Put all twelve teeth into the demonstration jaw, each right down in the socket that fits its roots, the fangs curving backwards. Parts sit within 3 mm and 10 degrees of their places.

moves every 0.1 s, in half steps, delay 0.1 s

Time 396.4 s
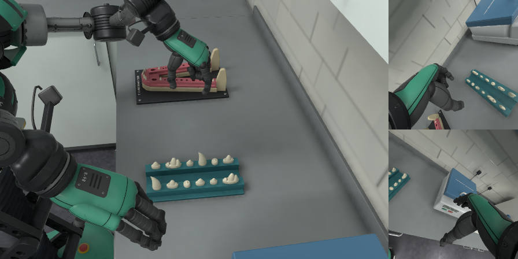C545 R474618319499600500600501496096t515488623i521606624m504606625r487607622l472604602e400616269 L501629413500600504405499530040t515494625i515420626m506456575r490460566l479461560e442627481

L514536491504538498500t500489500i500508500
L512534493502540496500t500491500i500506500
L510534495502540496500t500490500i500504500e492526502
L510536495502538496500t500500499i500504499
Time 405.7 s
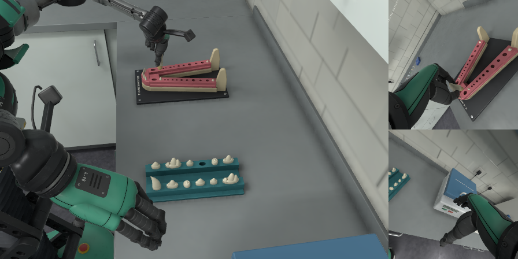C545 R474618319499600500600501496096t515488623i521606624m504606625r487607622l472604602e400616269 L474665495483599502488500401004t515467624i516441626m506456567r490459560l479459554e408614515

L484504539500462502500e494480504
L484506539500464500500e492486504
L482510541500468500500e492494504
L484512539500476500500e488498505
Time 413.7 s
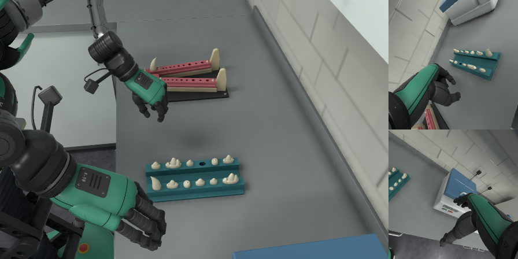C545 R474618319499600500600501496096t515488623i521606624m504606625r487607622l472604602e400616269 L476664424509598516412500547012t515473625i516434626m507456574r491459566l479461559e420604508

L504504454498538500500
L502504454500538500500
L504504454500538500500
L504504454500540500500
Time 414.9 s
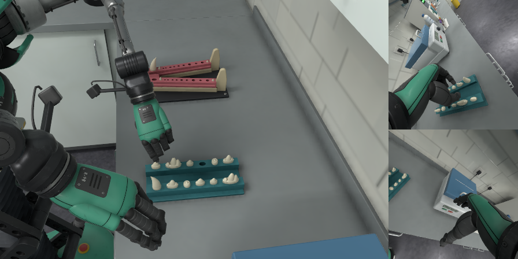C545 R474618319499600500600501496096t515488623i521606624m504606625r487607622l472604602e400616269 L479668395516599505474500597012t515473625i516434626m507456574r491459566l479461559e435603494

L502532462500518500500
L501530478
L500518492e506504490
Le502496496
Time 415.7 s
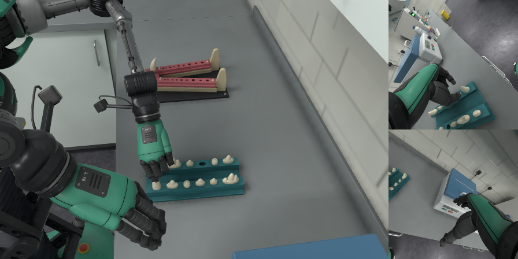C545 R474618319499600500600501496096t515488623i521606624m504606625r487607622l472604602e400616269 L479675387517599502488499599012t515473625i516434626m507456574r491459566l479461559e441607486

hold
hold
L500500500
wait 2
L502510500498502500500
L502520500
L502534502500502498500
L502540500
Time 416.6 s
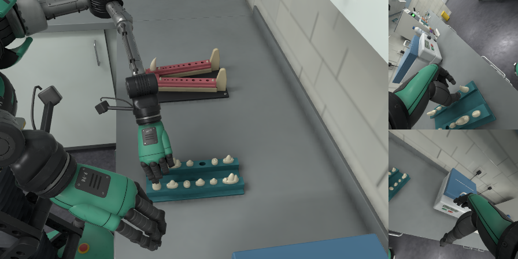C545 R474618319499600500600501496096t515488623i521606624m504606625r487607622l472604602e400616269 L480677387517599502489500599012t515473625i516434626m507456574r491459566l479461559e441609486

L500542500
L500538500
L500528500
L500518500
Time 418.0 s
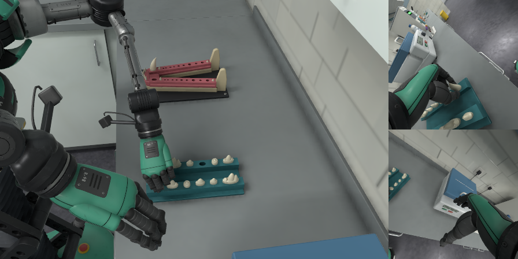C545 R474618319499600500600501496096t515488623i521606624m504606625r487607622l472604602e400616269 L480687387518598502490500599005t515468625i515440627m507456574r491459566l479461559e442613485

Lt501493498i501507497m500500497r499500497l500500498
L500494500
L500482500t501493498m500500497r500500497l501500497
L498462504m500500497r500500497e496478510
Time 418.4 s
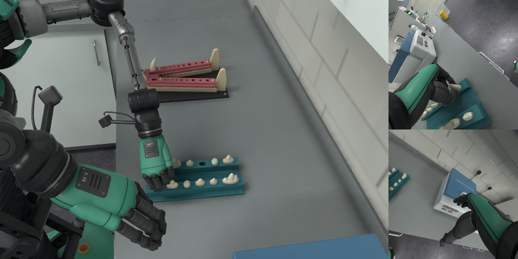C545 R474618319499600500600501496096t515488623i521606624m504606625r487607622l472604602e400616269 L480687387518598502490500599004t515468625i516441626m507456571r490459563l479461557e442613485

L497442512500498500500m500500497l500500498e491468516
L497438526500488502500e483468527
L496450542500476502500t501494498m500500497r500499498l500499498e472472541
L495468552500466500500
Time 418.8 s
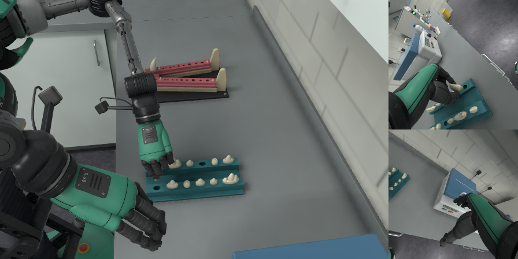C545 R474618319499600500600501496096t515488623i521606624m504606625r487607622l472604602e400616269 L479676391517598503484500599004t515468625i516441626m507456568r490460561l478461555e440608488

L497480552500462500500
L496486546500462500500
L496490544500462500500
L496492544500462500500
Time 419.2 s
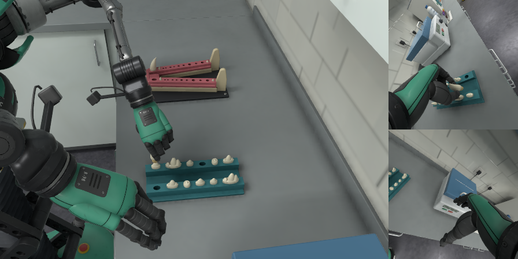C545 R474618319499600500600501496096t515488623i521606624m504606625r487607622l472604602e400616269 L478672401516598507459501591004t515468624i516441626m507456566r490459560l479460554e433605496

L498492544500460500500
L498494544500460500500
L496494544500462500500
L496496544500462500500e479498519
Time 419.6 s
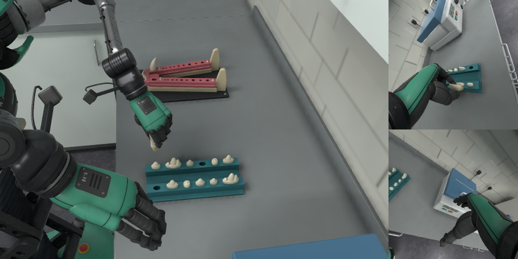C545 R474618319499600500600501496096t515488623i521606624m504606625r487607622l472604602e400616269 L478671410514599510435501576004t515468624i516441626m507456566r490459560l479460554e428606502

L496496544502462500500e483498513
L498496544502462500500e483496515
L498496544500462500500
L496498544500462500500
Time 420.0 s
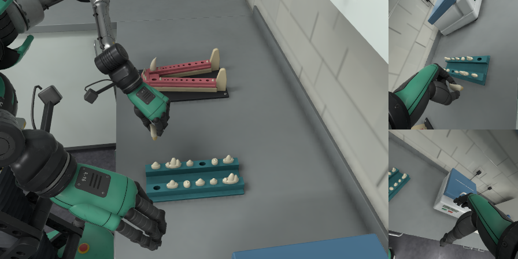C545 R474618319499600500600501496096t515488623i521606624m504606625r487607622l472604602e400616269 L477670419510598514417501556004t515468624i516441626m507456566r490459560l479460554e424606505

L496498544500460500500
L498498544502460500500
L498500544502462500500
L498500544500462500500
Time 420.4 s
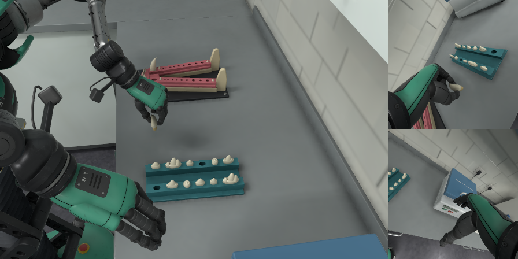C545 R474618319499600500600501496096t515488623i521606624m504606625r487607622l472604602e400616269 L476669429506598516405501531004t515468624i516441626m507456566r490459560l479460554e421607508

L496500544500462502500
L496498544500462502500
L496498546502462500500
L496500544502462500500e494498506
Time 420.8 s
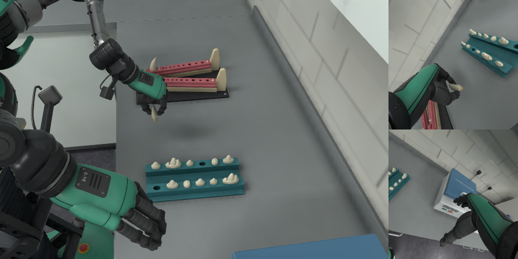C545 R474618319499600500600501496096t515488623i521606624m504606625r487607622l472604602e400616269 L475669438501599517400500504004t515468624i516441626m507456566r490459560l479460554e418607509

L498500544500462500500e494494504
L498500546500462500500
L496500546502460500500
L496500546502460502500
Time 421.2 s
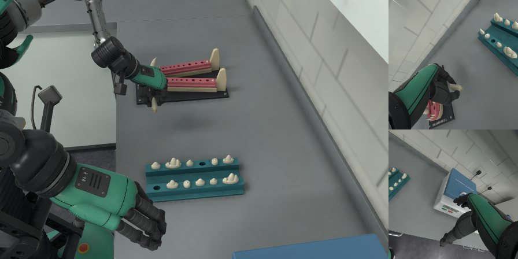C545 R474618319499600500600501496096t515488623i521606624m504606625r487607622l472604602e400616269 L474670447496599517403500477004t515468624i516441626m507456566r490459560l479460554e416607510

L498500544500462500500
L498500544500462500500
L498500544500462500500
L498500546500462502500
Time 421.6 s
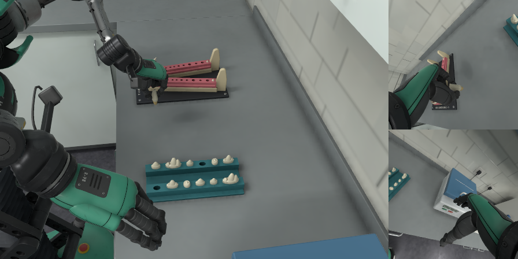C545 R474618319499600500600501496096t515488623i521606624m504606625r487607622l472604602e400616269 L474670456492598515413500451004t515468624i516441626m507456566r490459560l479460554e415608511

L498502546500462502500
L496502546502462500500
L496502546502462500500
L496500546500462500500
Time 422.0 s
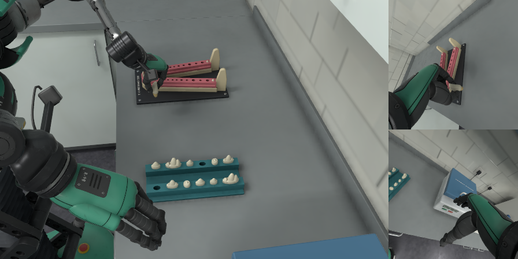C545 R474618319499600500600501496096t515488623i521606624m504606625r487607622l472604602e400616269 L473670466488598513429500429004t515468624i516441626m507456566r490459560l479460554e414608512

L496502546500460500500e498496500
L498502546500460500500
L498502546500462500500
L496502546500462502500
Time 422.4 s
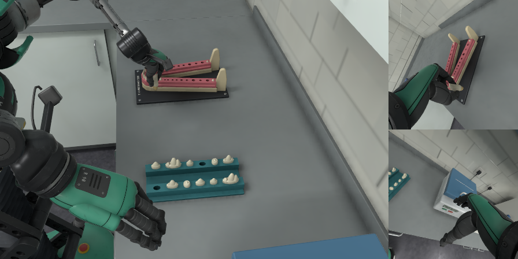C545 R474618319499600500600501496096t515488623i521606624m504606625r487607622l472604602e400616269 L472670475485598508452500412004t515468624i516441626m507456566r490459560l479460554e413608513

L496504546500462502500
L496504546502462500500
L496506546502462500500
L496508546500464500500
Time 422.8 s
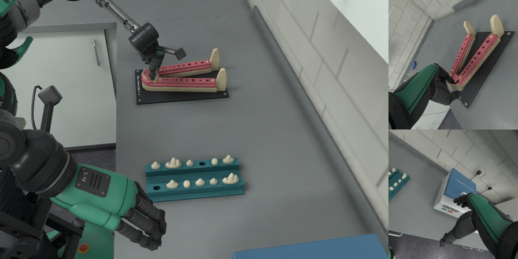C545 R474618319499600500600501496096t515488623i521606624m504606625r487607622l472604602e400616269 L471671484482598504477500403004t515468624i516441626m507456566r490459560l479460554e411609513

L496510546500468500500
L496512542500474500500
L498516534500484500500
L499516522
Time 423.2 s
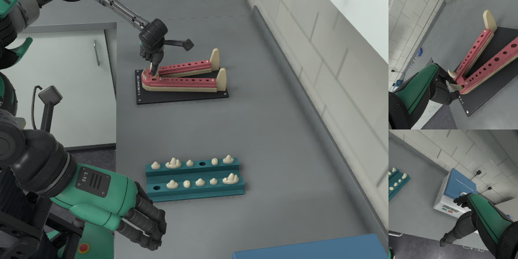C545 R474618319499600500600501496096t515488623i521606624m504606625r487607622l472604602e400616269 L470674493482598500498500400004t515468624i516441626m507456566r490459560l479460554e410610514

hold
L500502502500500500500
hold
hold
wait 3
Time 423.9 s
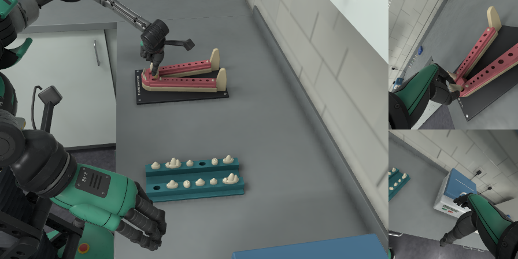C545 R474618319499600500600501496096t515488623i521606624m504606625r487607622l472604602e400616269 L470676495482598500500500400004t515468624i516441626m507456566r490459560l479460554e409611515

L498500500
L496500500500500502500
L494502500
L494502500502500502500
L496504500
L498508500
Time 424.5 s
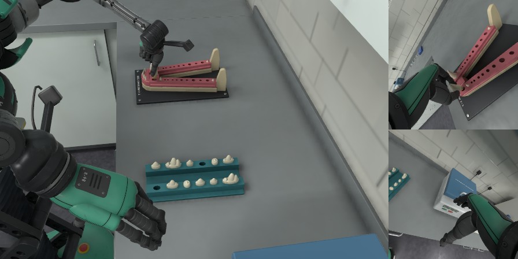C545 R474618319499600500600501496096t515488623i521606624m504606625r487607622l472604602e400616269 L469676495481598500500500400004t515468624i516441626m507456566r490459560l479460554e409611515

L500512500
L500516500
L500516500
L500516500
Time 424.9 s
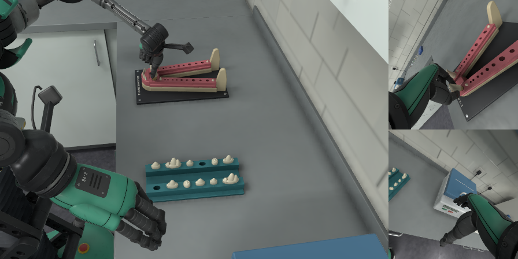C545 R474618319499600500600501496096t515488623i521606624m504606625r487607622l472604602e400616269 L469678495480598501500501400004t515468624i516441626m507456566r490459560l479460554e409611514

L500514500
L500512500
hold
hold
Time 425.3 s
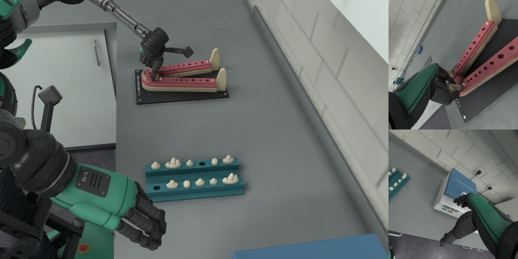C545 R474618319499600500600501496096t515488623i521606624m504606625r487607622l472604602e400616269 L469681495480598501500501400004t515468624i516441626m507456566r490459560l479460554e410612514

hold
hold
Lt501495499i501505499
Lt500498500i500502500
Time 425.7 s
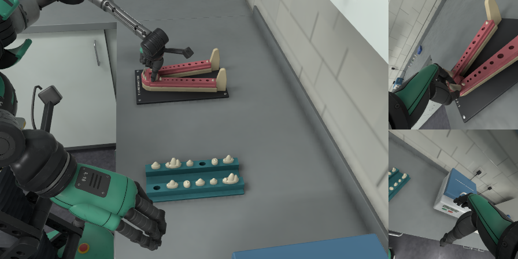C545 R474618319499600500600501496096t515488623i521606624m504606625r487607622l472604602e400616269 L469682495480598501500501400004t516468624i516441626m507456566r490459560l479460554e410612514

Lt500501500i500499500
Lt500502500
Lt500502500i500498500
L500498500t500503500i500498500
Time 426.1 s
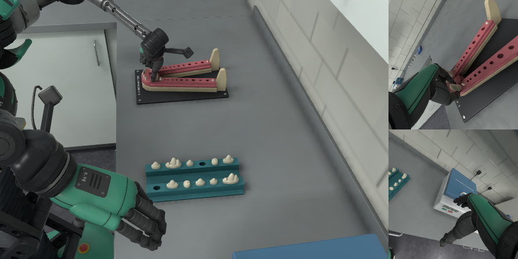C545 R474618319499600500600501496096t515488623i521606624m504606625r487607622l472604602e400616269 L469682495480598501500501400007t515470624i516439626m507456566r490459560l479460554e410612514

L500488500i499497500
L500472500t500501500i499496500m500500502r500500502l500500502
L500452496m500501503l500501502e492482506
L502436490500504500500i500499499m500502504r500500503l501502503
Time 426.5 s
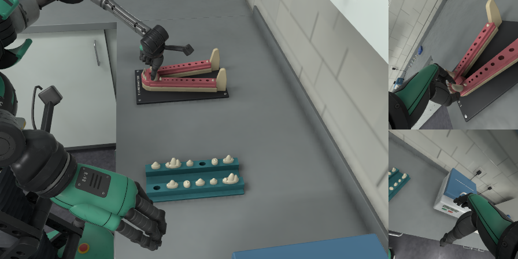C545 R474618319499600500600501496096t515488623i521606624m504606625r487607622l472604602e400616269 L469678495480598501500501400011t515472624i515436626m507456567r490459561l478460555e409612514

L509442472500516500500m500501504l501501503
L514458459500528502500r500500502l500500503
L516474453500536502500m499500502r500500502
L516484457500538502500m499500502r500500502
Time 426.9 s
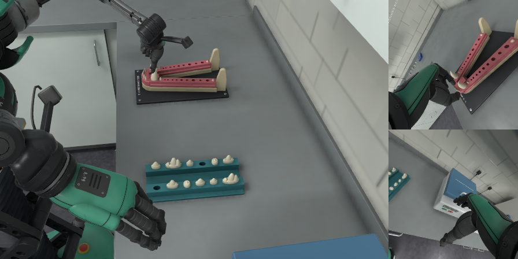C545 R474618319499600500600501496096t515488623i521606624m504606625r487607622l472604602e400616269 L471668489480598503486500401010t515472624i515435625m507457572r490459564l479461558e410608514

L514488461500538502500
L512492463502538502500m500499502r500501501
L514492463502540502500r500501501
L514494461500540502500
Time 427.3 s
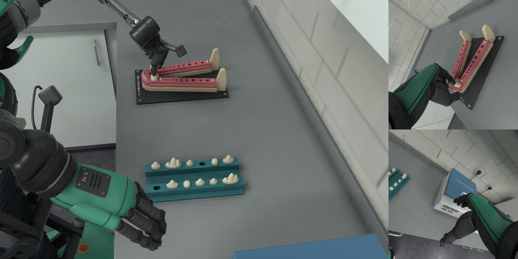C545 R474618319499600500600501496096t515488623i521606624m504606625r487607622l472604602e400616269 L474665481480598509460501408010t515472624i515435625m506457574r490460565l478461559e412608513

L514494461500538502500
L512496461500538500500e506490496
L512496461500538500500
L512496463502540500500
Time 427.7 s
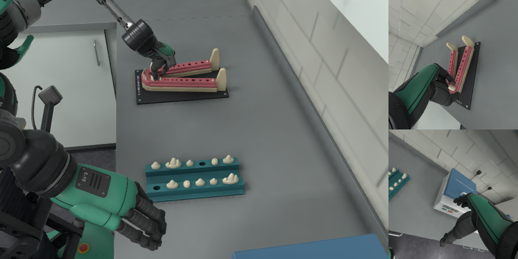C545 R474618319499600500600501496096t515488623i521606624m504606625r487607622l472604602e400616269 L477664473483597515436500423010t515472624i515435625m506457574r490460566l478461559e414607512

L512498463502540502500
L512498463502538502500
L512498461500538502500
L512498461500538500500
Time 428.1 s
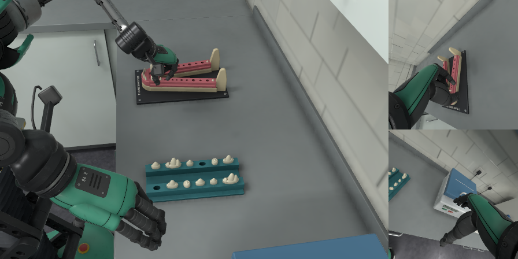C545 R474618319499600500600501496096t515488623i521606624m504606625r487607622l472604602e400616269 L480664466486597521417500444010t515472624i515435625m506457574r490460566l478461559e416606511

L512498463502538500500
L512498463502538500500
L512498463502540500500
L512498463500540500500e500494500
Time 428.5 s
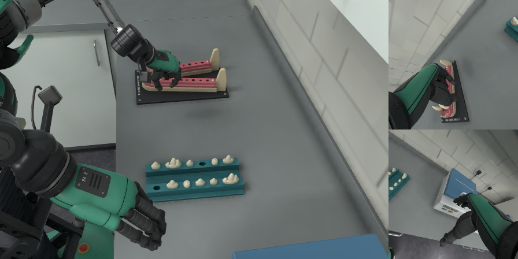C545 R474618319499600500600501496096t515488623i521606624m504606625r487607622l472604602e400616269 L483664458492597525405500468010t515472624i515435625m506457574r490460566l478461559e417606510

L512498463500538500500e502492498
L512500463502538500500
L510500462502538500500
L510500462502538500500
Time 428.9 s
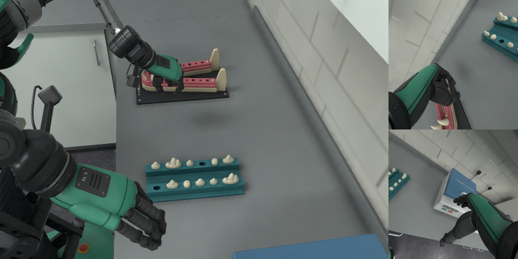C545 R474618319499600500600501496096t515488623i521606624m504606625r487607622l472604602e400616269 L486664450499596527400500496010t515472624i515435625m506457574r490460566l478461559e418605510

L512500463500538500500
L512500463500540500500
L512500465502540498500
L510500464502538498500
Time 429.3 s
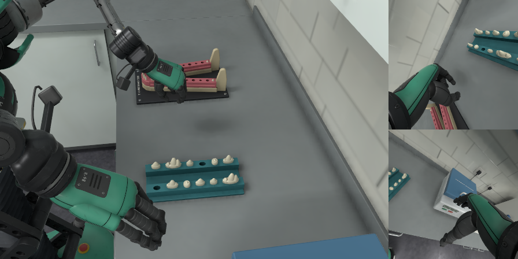C545 R474618319499600500600501496096t515488623i521606624m504606625r487607622l472604602e400616269 L488664442506596527403500524010t515472624i515435625m506457574r490460566l478461559e419605509

L510502462500538498500
L512502463500538500500e508492494
L512502465502540500500
L512502465502540498500
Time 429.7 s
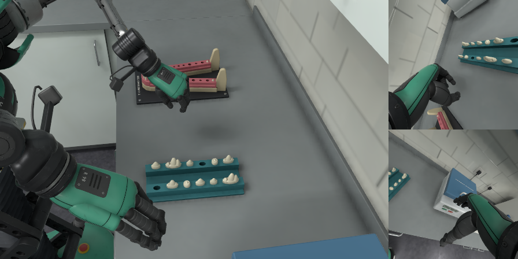C545 R474618319499600500600501496096t515488623i521606624m504606625r487607622l472604602e400616269 L491664435514596526413500549010t515472624i515435625m506457574r490460566l478461559e420605508

L512504465500538498500
L512504465500538498500
L510504464500538498500
L512506465500538498500
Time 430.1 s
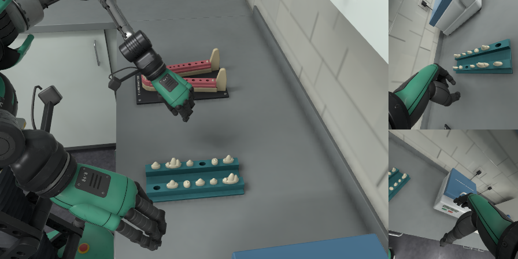C545 R474618319499600500600501496096t515488623i521606624m504606625r487607622l472604602e400616269 L494665427522595522430500571010t515472624i515435625m506457574r490460566l478461559e423605506

L512508465502540498500
L512508463502540498500
L512508465500538498500
L512510465500538498500e521500481
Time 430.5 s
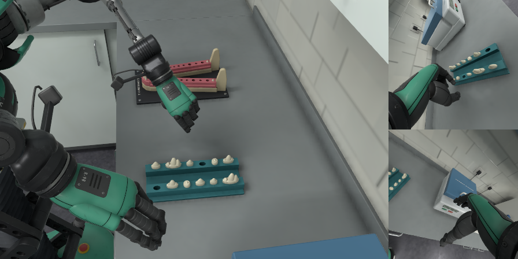C545 R474618319499600500600501496096t515488623i521606624m504606625r487607622l472604602e400616269 L497666419528595516452500588010t515472624i515435625m506457574r490460566l478461559e426605503

L512514465500540498500e525498475
L512518465500538498500
L514530463500534498500
L514538463500528498500
